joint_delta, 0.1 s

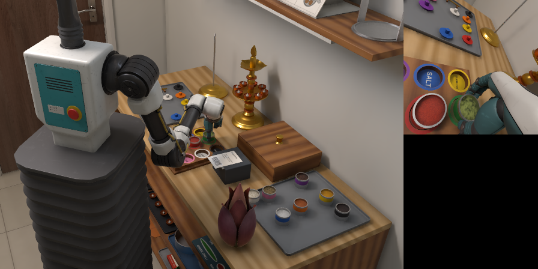R joints 12 8 89 19 -65 -17, 508 -254 845, 0 0 -100, 96 27 0, 43, tips 15 17 124, 23 74 126, 7 74 125, -10 43 56, -22 42 50. Torso joints 447. Base. Camera -1040 -696 1924, 79 24 -56, 30 -95 2

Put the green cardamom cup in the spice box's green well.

R500498488500512496485t501523495i498487498m500489497r500500500l501499500 B500500500
